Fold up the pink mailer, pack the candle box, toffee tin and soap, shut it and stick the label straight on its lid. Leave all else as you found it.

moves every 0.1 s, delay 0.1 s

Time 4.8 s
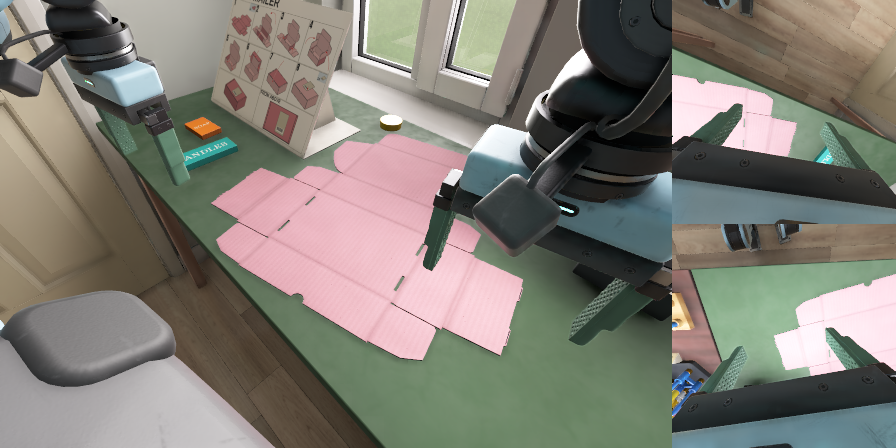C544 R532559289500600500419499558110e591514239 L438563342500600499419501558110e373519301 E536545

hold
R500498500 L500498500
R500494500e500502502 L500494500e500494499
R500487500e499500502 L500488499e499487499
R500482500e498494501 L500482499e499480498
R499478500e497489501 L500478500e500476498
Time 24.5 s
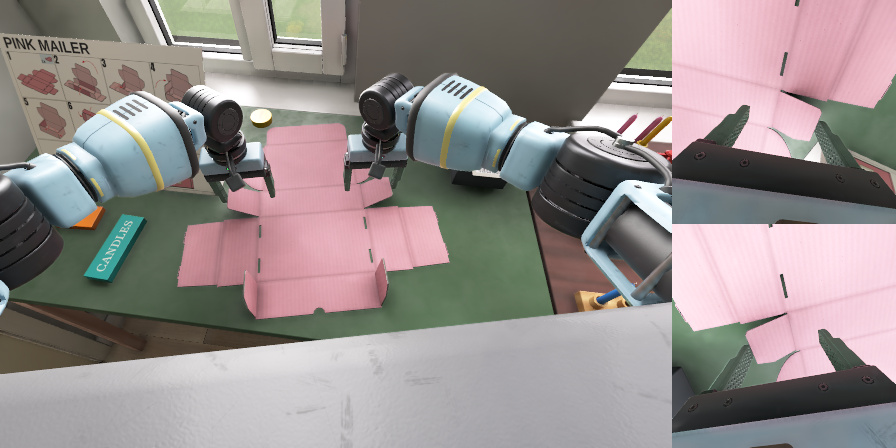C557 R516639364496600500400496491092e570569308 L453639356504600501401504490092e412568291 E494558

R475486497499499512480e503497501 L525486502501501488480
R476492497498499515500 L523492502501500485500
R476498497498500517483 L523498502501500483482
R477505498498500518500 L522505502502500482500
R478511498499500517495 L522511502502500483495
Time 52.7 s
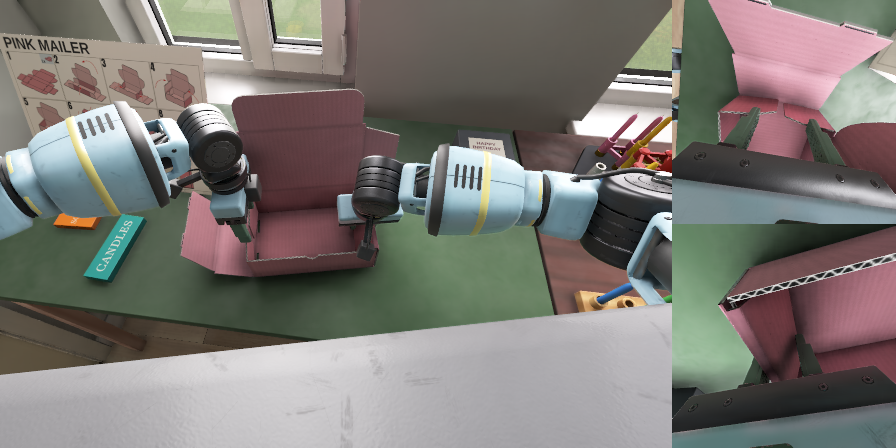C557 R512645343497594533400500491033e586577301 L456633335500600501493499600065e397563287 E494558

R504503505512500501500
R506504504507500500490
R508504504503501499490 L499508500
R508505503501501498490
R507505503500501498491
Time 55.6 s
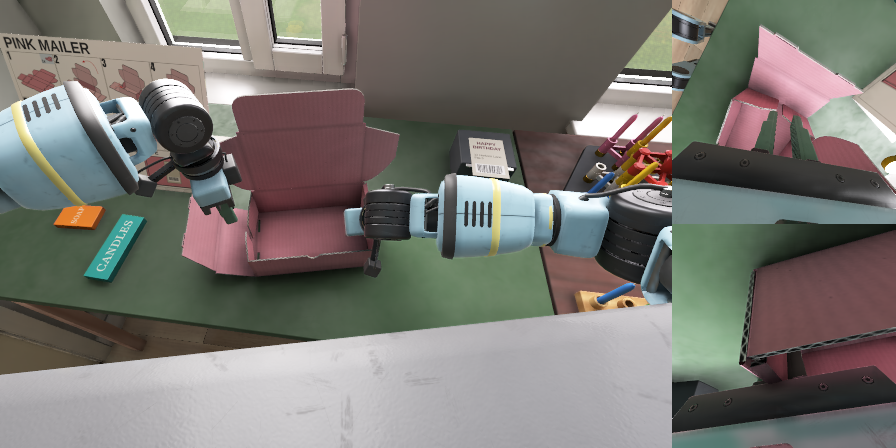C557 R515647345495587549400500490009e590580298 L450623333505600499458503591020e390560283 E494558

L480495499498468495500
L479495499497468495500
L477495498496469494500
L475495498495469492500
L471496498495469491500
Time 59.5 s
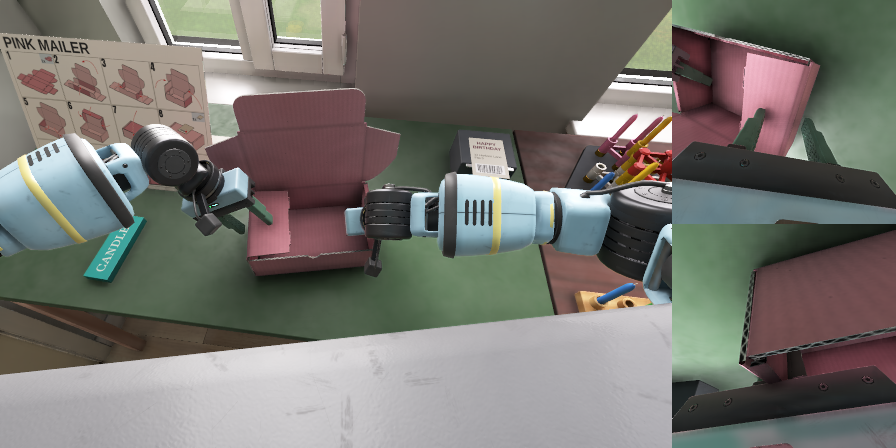C557 R515647345495587549400500490009e590579299 L462634334537593504407537491052e387571276 E494558

L500514502501499514500
L498511502503499511500
L498509502503499510500
L499509502503499510495
L499509503505500509500
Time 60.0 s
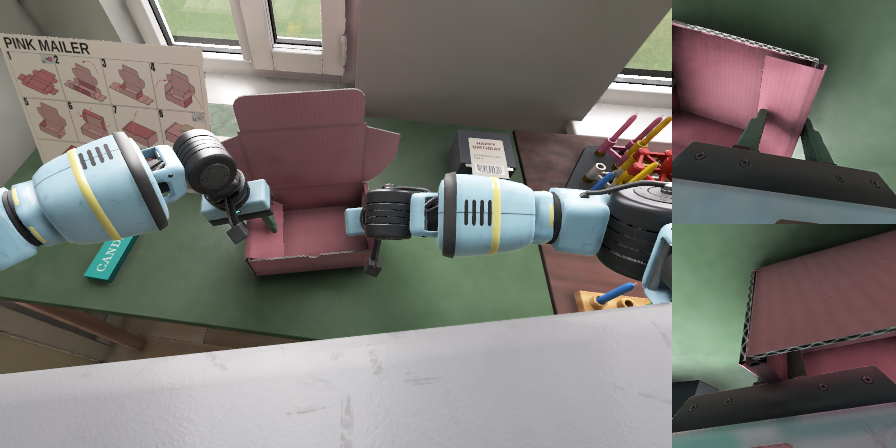C557 R515648345495587549400500490009e590579299 L462640334515599507402515490042e395570282 E494558

L499508504507500508500
L499508504507499508500
L499508503508499508496
L498507503509500506500
L498506503509500503497
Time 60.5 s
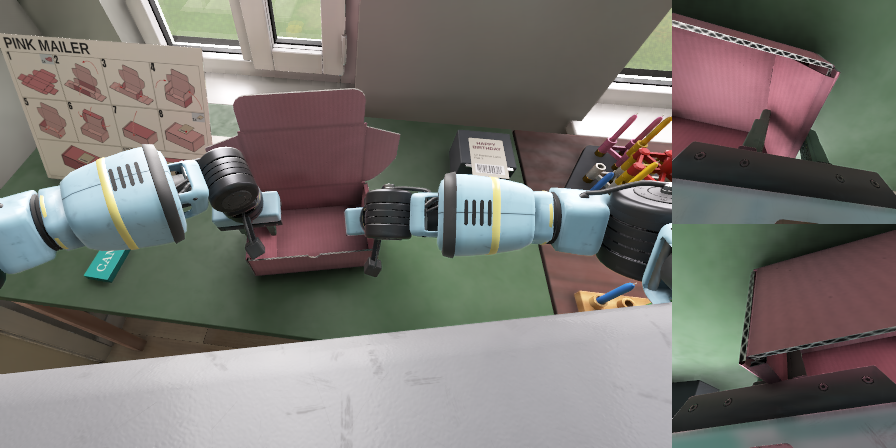C557 R515648345495587549400500491009e590579299 L461644336500598520401502490038e398571284 E494558

L498506503510500502500
L498506504511500502497
L497505504513500502500e496504496
L496505504515500502490e495505495
L495503503513500502500
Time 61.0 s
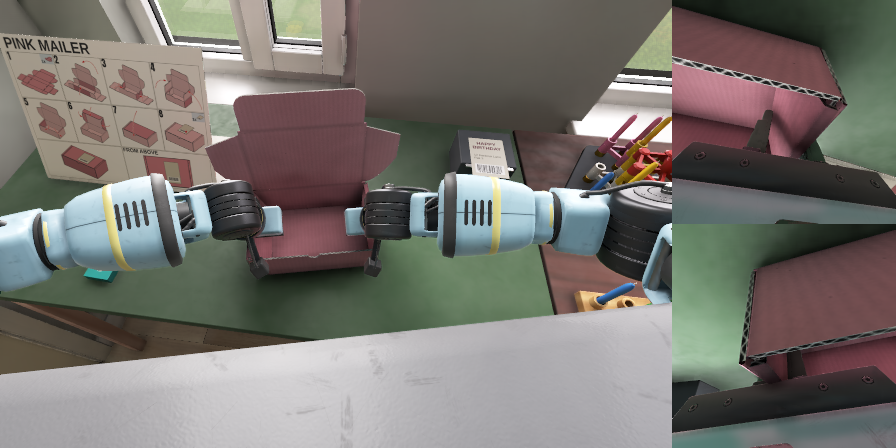C557 R515648345495587549400500491009e590579299 L460646337496591541400500490029e397573282 E494558

L495503503507499501490
L493504502503499501490
L493504502501499502490
L494504502500499502491
L496504502499500502493
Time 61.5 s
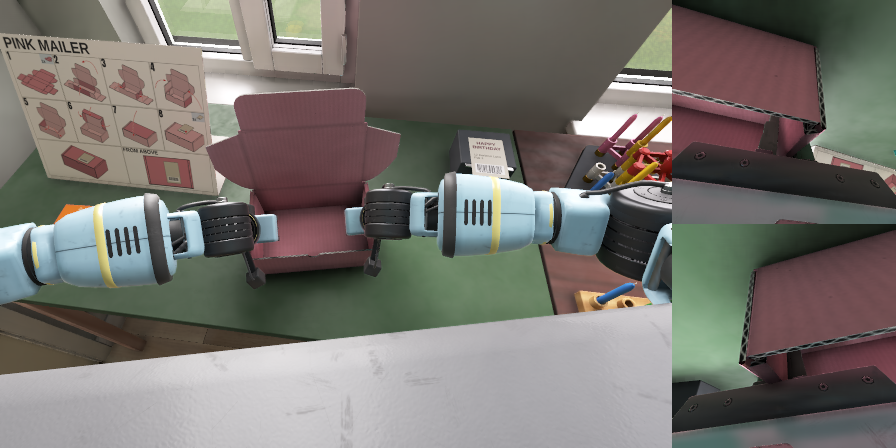C557 R515647345495587549400500491009e590579299 L458646338496586550400501490012e394574279 E494558

hold
hold
hold
L499508503
L499512505500500500500
L499516505
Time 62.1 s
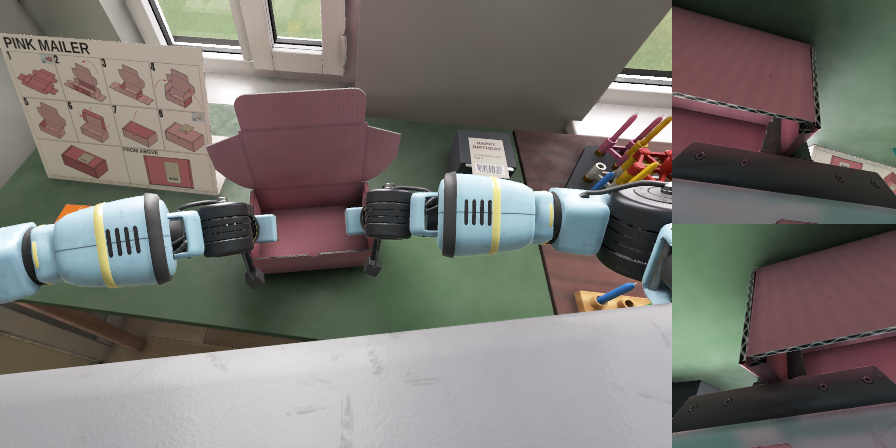C557 R515648345496587549400500491009e590579299 L458646338495586550400500491010e394574280 E494558

L498519504499500500500
L498520503
L498522502
L498523502
hold
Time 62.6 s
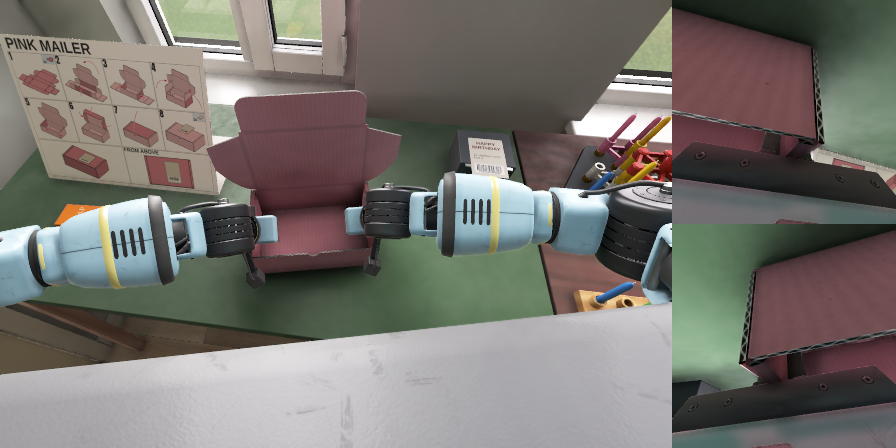C557 R515648346496587549400500491009e590579299 L458648339496586550400500491010e394576280 E494558

hold
R500495500499499499521 L499512502499500500521
R501482497496500499500 L499501501498500500500e500496502
R502461493490500499500 L499480497495500500500e496484505
R502450489486500499500 L499458493491500499540e492474506
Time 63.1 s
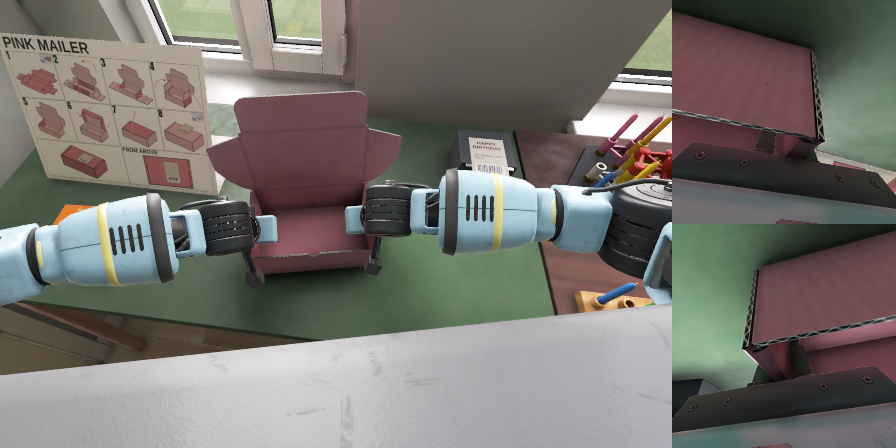C557 R515644344497589546400500492025e591577299 L458648337496588547400500492027e394574279 E494558

R500456487486500499500 L494451488487501499540e487470504
R500471489489500499500 L484460486485502499540e484472499
R500485494 L468475490486503499527
R500495499498500500500 L454489494489505500500
L444500495491506500500
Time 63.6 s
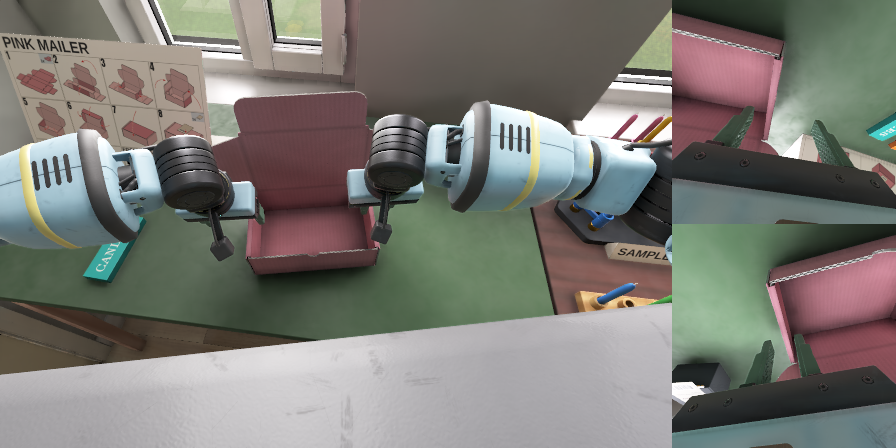C557 R516625339498596529400500492030e592567303 L450628332498596527400499494086e386561279 E494558

L440504497492506500500
L437507497492506500500e475490475
L438506497493506500500e479490477
L438506497493506501500e483493479
L438506498493506501500e487495482
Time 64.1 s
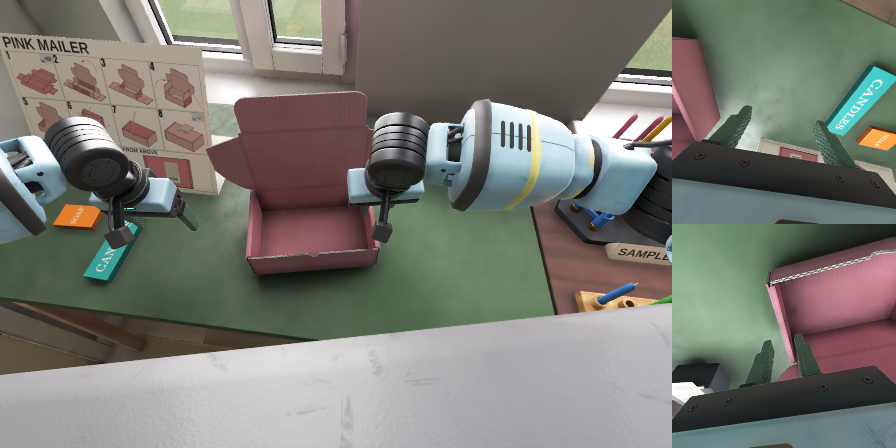C557 R516625339498596528400500492030e592567303 L418629331500599513400499506086e371556265 E494558

L441506498493506501500e491497486
L446505498494506501500e493498490
L458505498495505500500e496499494
L472504498497503500500e498499497
L487500500
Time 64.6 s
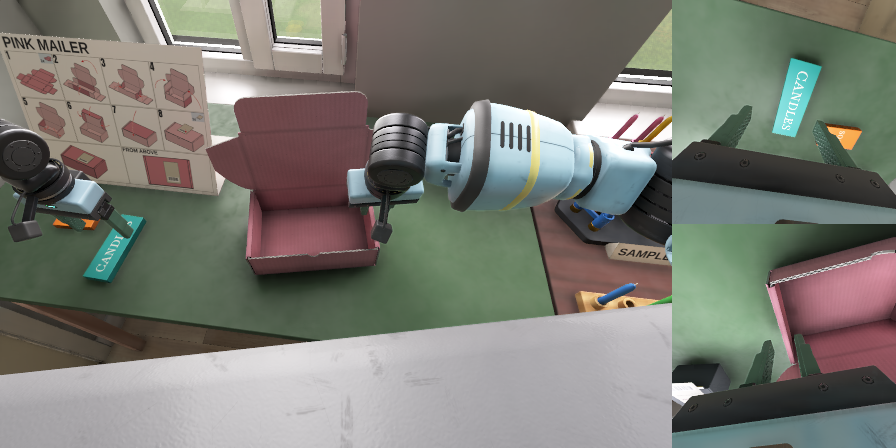C557 R516625339498596528400500492030e592567303 L389632329501600501401500516086e366554258 E494558

L497501499
hold
hold
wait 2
L501509501499500500497
L501518502
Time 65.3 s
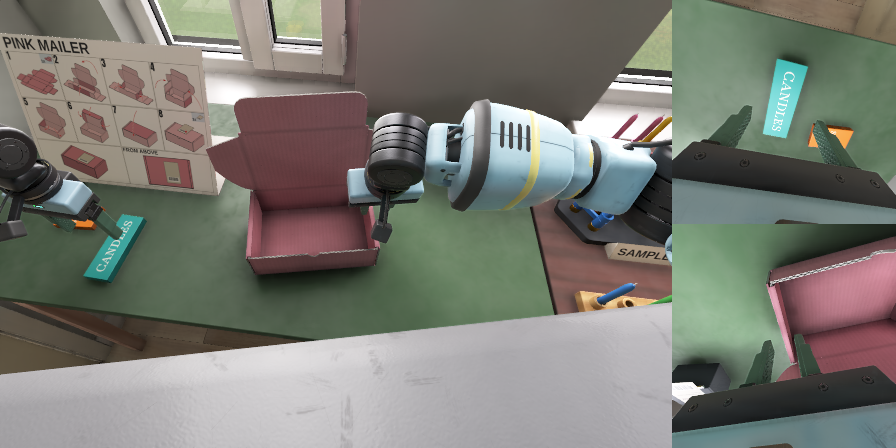C557 R516626339498596528400500492030e592567303 L385632329500600500401500517086e366554258 E494558

L501526502500500500497
L500529501501500500497
L500528500
L500523500500500501497
L501515501
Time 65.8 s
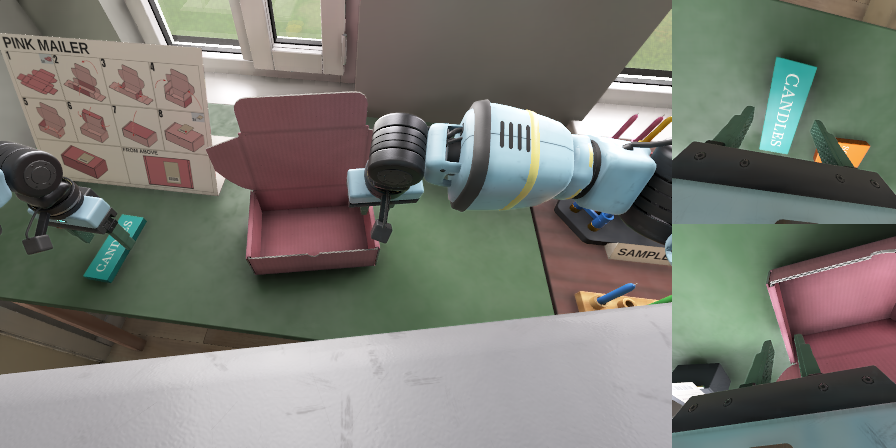C557 R516626339498596528400500492030e592567303 L386645330500600500401500517080e369560261 E494558

L500510500500500500497
hold
L500501500500500500497
hold
L500500500500500500497
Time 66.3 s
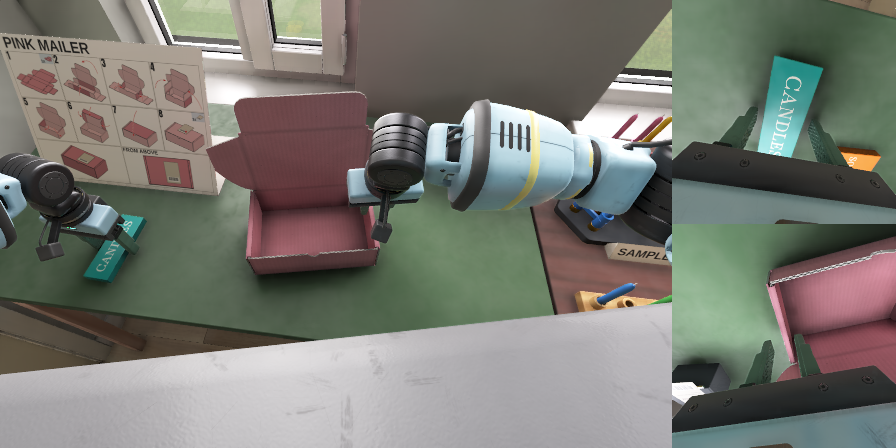C557 R516626339498596528400500492030e592567303 L386650330500600500401500517071e371562262 E494558

hold
L500500500500500500497
hold
L500500500500500500497
hold
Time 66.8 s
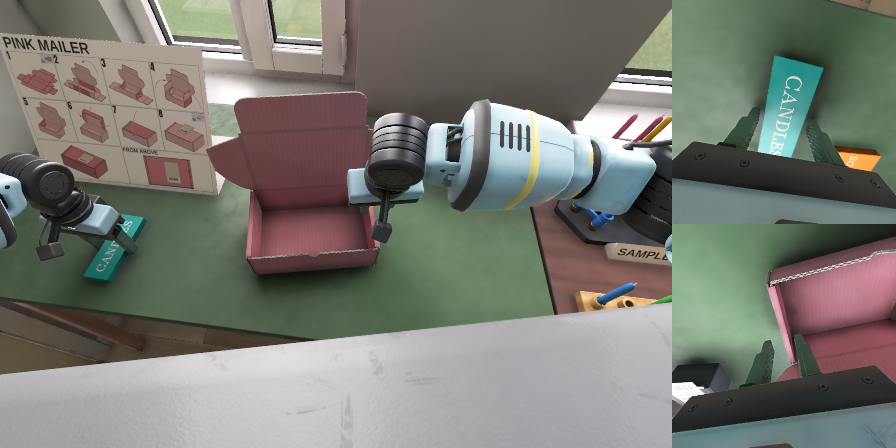C557 R516626339498596528400500492030e592567303 L386650330500600500402500517065e371562262 E494558

L500500500500500500497
hold
L500501500500500500497
hold
L500500500500500500497
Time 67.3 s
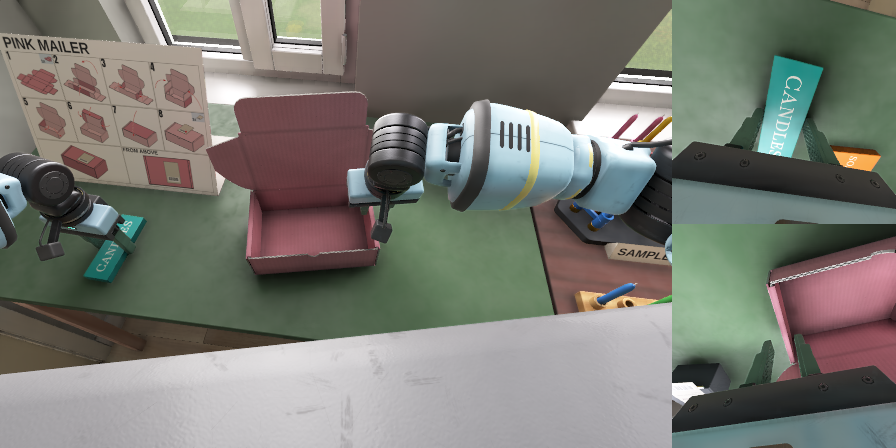C557 R516626339498596528400500492030e592567303 L386650330500600500402500517056e371562262 E494558

hold
L500500500500500500497
hold
L500500500500500500497
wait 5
L500500499
hold
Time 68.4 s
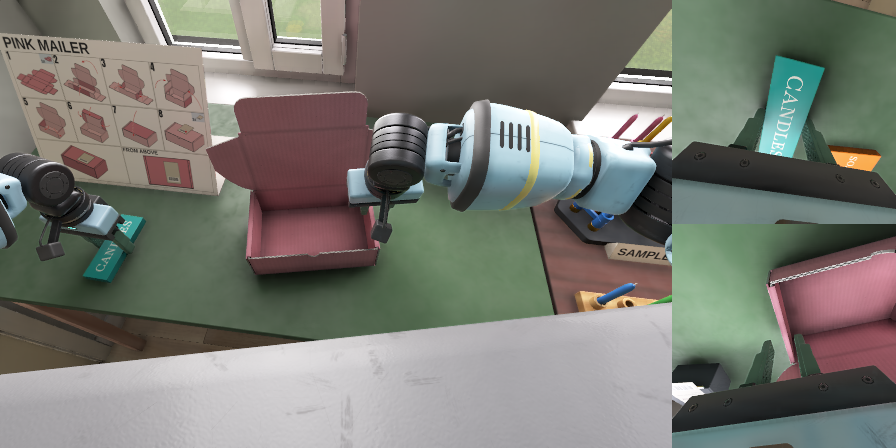C557 R516626339498596528400500492030e592567303 L386650330500600500402500517051e371562262 E494558

hold
hold
R510498498 L500490500
R521495496 L500478500
R535491493 L501462500
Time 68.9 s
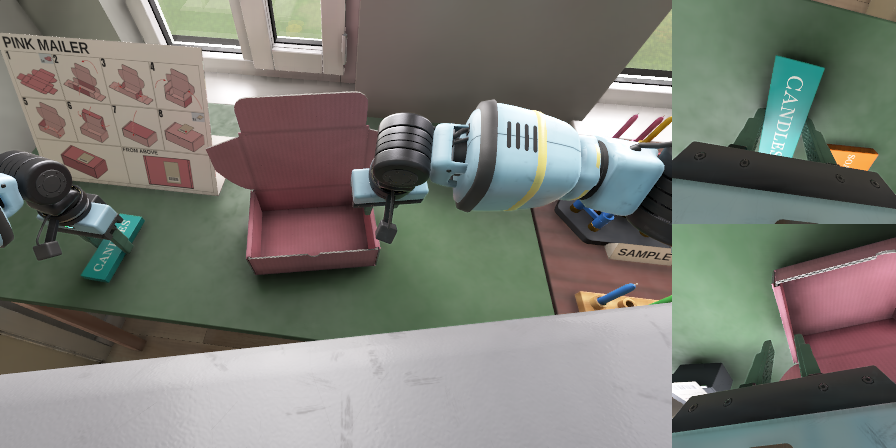C557 R519625338498596528400500492030e594567302 L386647330500600500401500517051e370562261 E494558

R543490492 L504453499500501500500e491479495
R538491493 L514454499500505500500e493479497
R527494495 L526464499500511500500e498485502
R513497497 L541479498499517500500e504493509
L554490498499522500500e510499516
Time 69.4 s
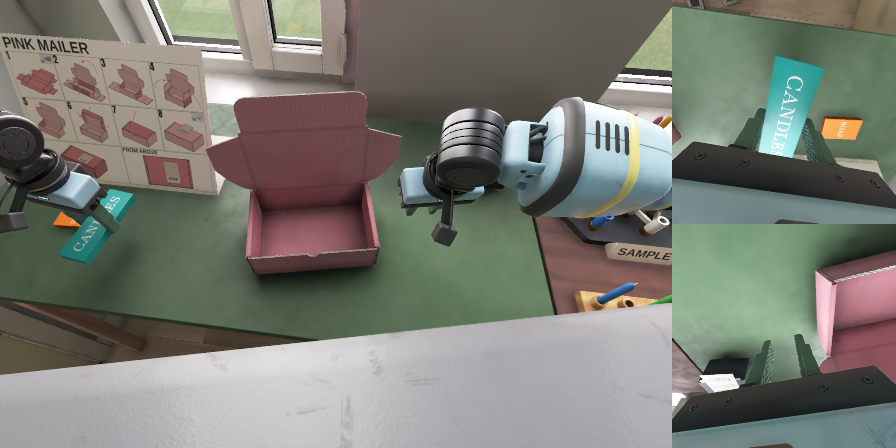C557 R537621335498596528400500492030e611563294 L394626330500600500404499528051e366552259 E494558

R500501500 L561498497499524500500e514503520
R500500501 L563499497500525500500e518503523
L563500497500526500500e521503526
R500500500 L563500497500526499500e525504528
L563500497500526499500e529505529
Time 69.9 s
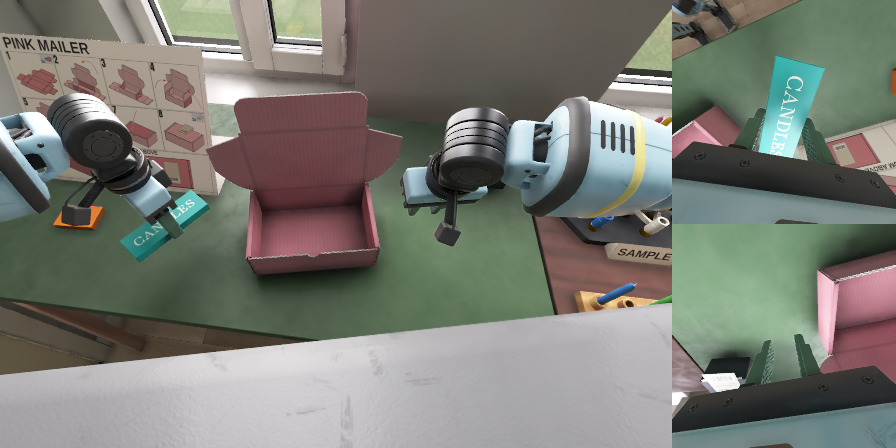C557 R537621335498596528400500492030e611562293 L427624328499600500427500569051e375553270 E494558

L564498498500527500500e534503530
L564499498500527500500e538504530
L563499499500526500500e540503528
L563499498500524500500e544503526
L562499497500521500500e546503523
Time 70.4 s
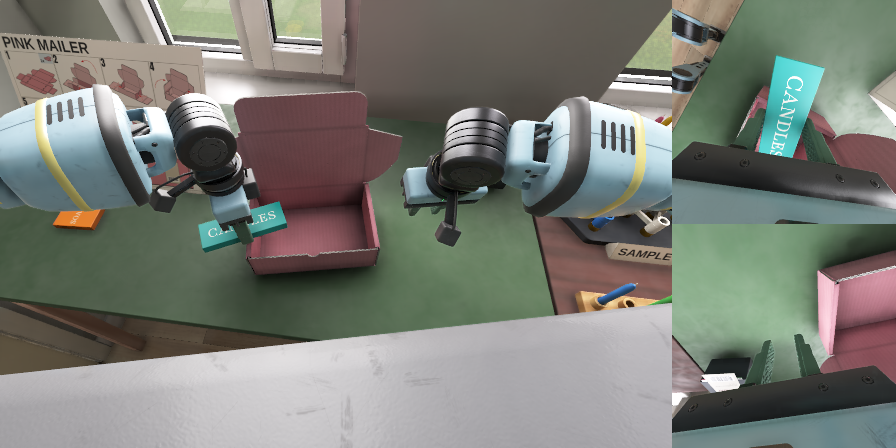C557 R537620335498596528400500492030e611562293 L462624326500600500469500595051e394555286 E494558

L560500497500515499500e547502520
L555501497500510499500e545504516
L542500498500506500500
L527500498500503500500
L512499499
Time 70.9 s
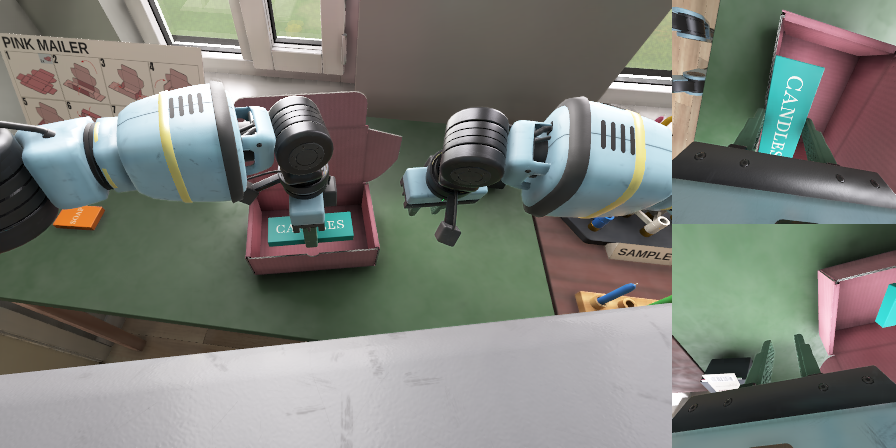C557 R537620335498596528400500492030e611562293 L489624325499600500491500600051e417557296 E494558

L504500500
hold
L500500500
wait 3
R500499499
hold
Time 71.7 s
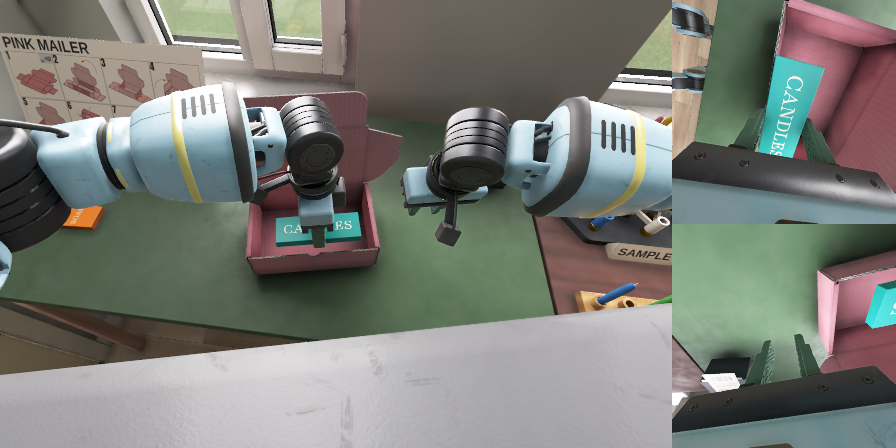C557 R537620335498596528400500492030e612562294 L491624325500600500491500600051e420557297 E494558

hold
hold
L500507504
L500516508
L501529511
L501538512500501500500
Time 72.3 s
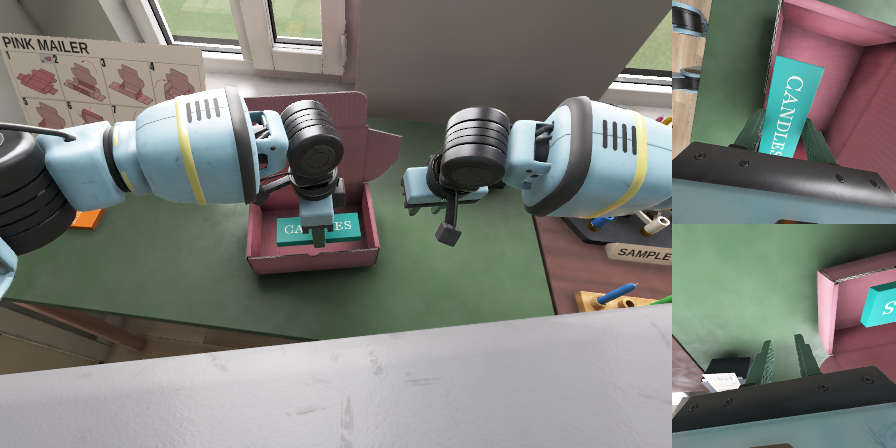C557 R537620335498596528400500492030e612562293 L491627326500600500491500600051e421559296 E494558

L500540508
L500535504e510515496
R500500500 L500526501
L500517500
L499511499
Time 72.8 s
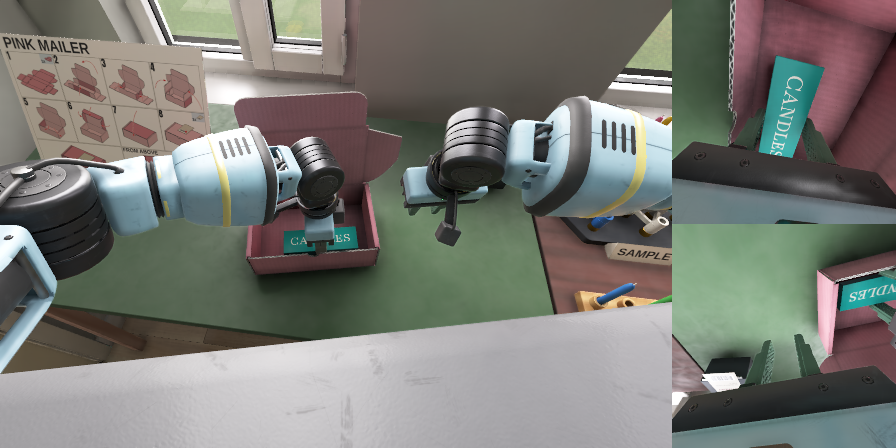C557 R537620335498596528400500492030e612562294 L492646330500600500492500600051e427568295 E494558

L500505500
hold
L500501500500500500508
hold
hold
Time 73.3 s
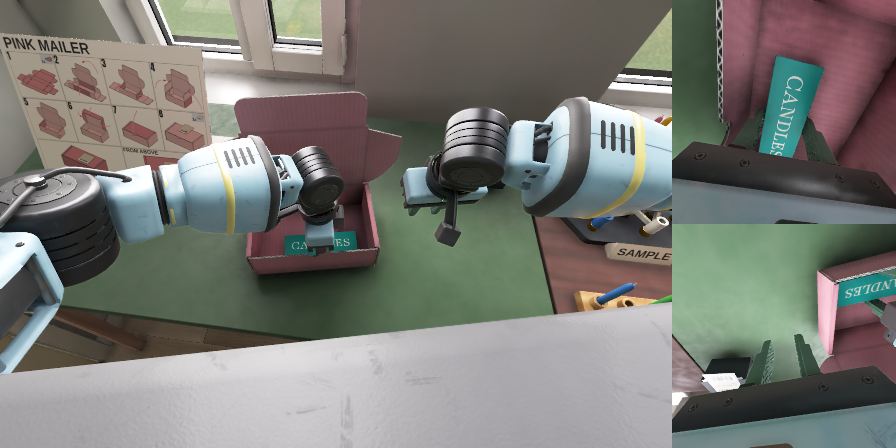C557 R537621335498596528400500492030e612562294 L492649330500600500492500600059e428570294 E494558

hold
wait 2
R501496498 L500491500
R501492495 L500479500
R502485491 L501464498
R503480487 L501453495500499500531
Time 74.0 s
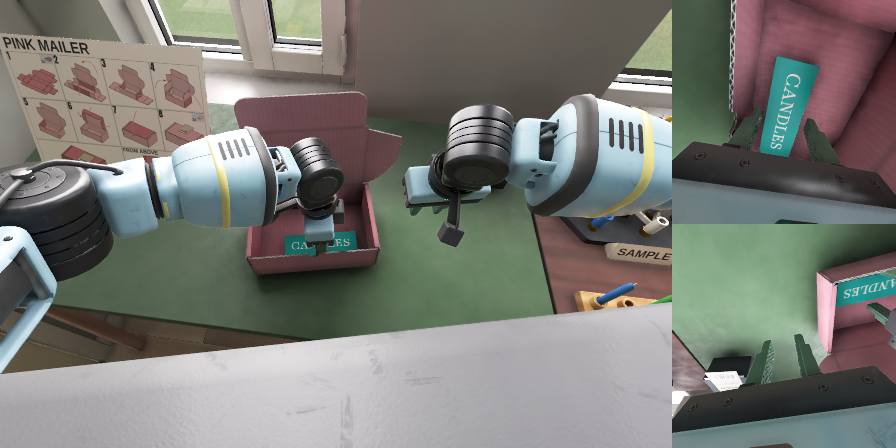C557 R537618334498596528400500492030e612562293 L491643330500600500492500600059e426568295 E494558

R504476486 L500448494500495500500e489472506
R503475485 L499449493500491500500e490472506
R503475485e506486499 L499454495500484500500e492477504
R504475485499500500500 L497459499499476500500e494481502
R504475486 L496462502499472500500
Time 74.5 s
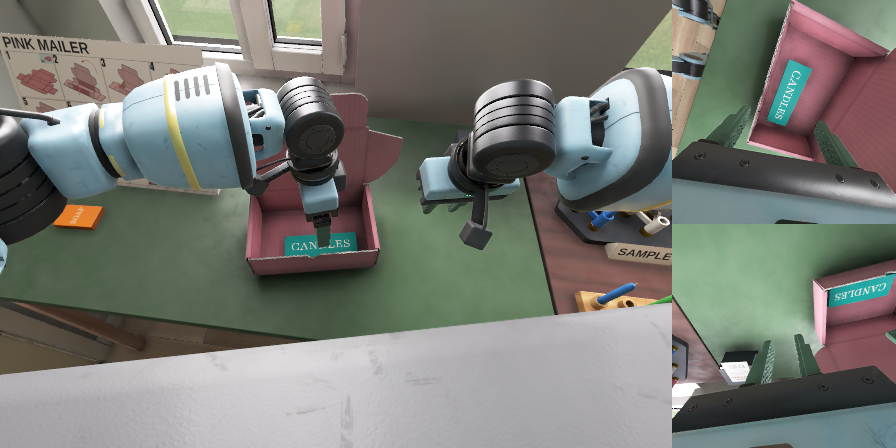C557 R539605326498596528400500492030e616556292 L491617327500600501473500596090e420555297 E494558

R503478486 L496464503499471500500
R502483489 L496463504500470500500
R501489494 L496464504500470500500
R501495498 L496464504500470500500
L496464504500470500500e499479501
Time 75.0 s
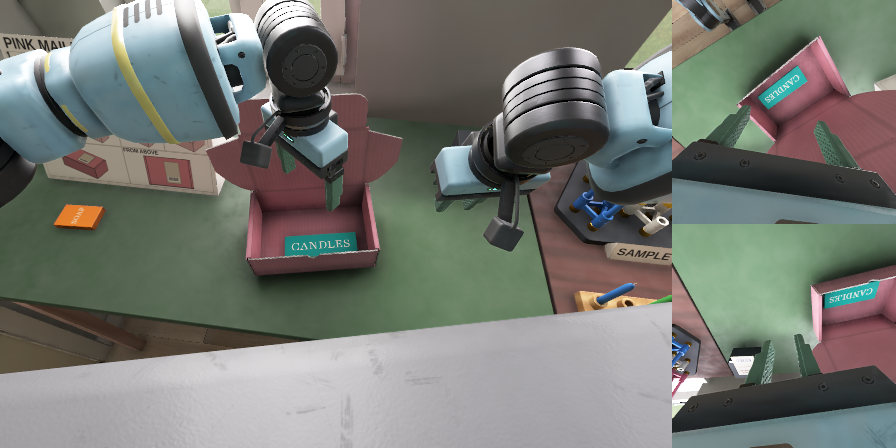C557 R541596320497596527400500492030e618551291 L489597329500600500426500568090e418546298 E494558

L496464504500470500500e498478500
L496464505500470500500e501480500
L496467510500471499500e503482500
L496470516500470499500
L495476526499470500500
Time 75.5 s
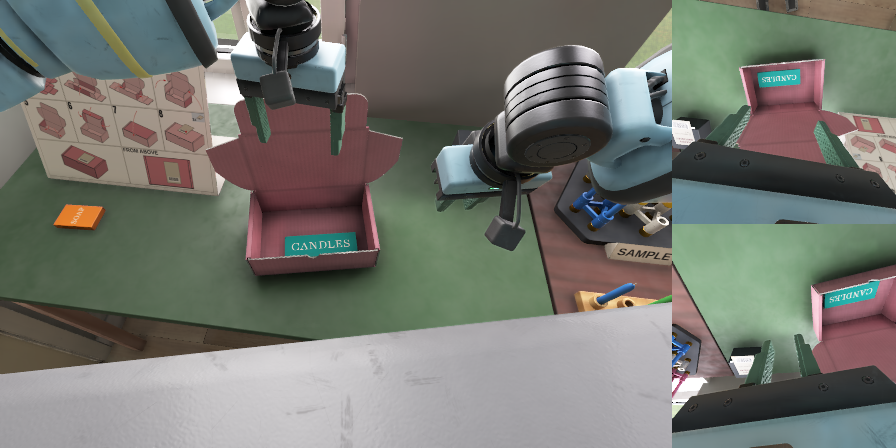C557 R541596320498596527400500492030e618551291 L487578333500600500402500518090e418535298 E494558

R500500500 L495479533499471500500
L495482536500471500500
L495484535501473500500
L496488527501480500500
L498492518500488500500
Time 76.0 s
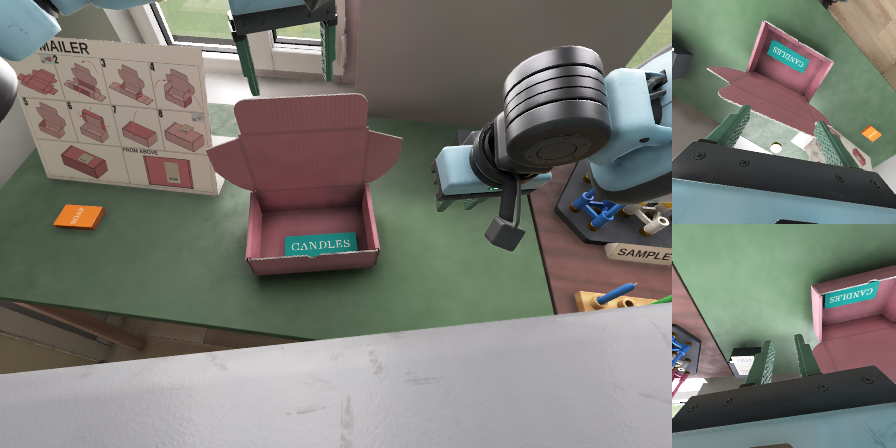C557 R541596320498596527400500492030e618551291 L484567351500600500406500466090e428529299 E494558

L499497509500494500500
hold
hold
hold
L499500500
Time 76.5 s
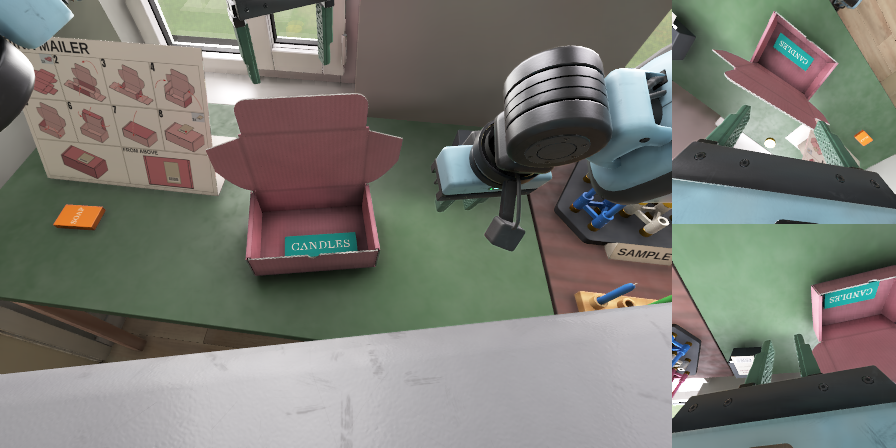C557 R541596320498596527400500492030e618551291 L484566354500600500409500458090e432527299 E494558

B500500499
L498500500 B500500498
L497500499500499500500 B500500497
L496500499 B500500497
L495500499 B501500496
L494500499500499500500 B501500494
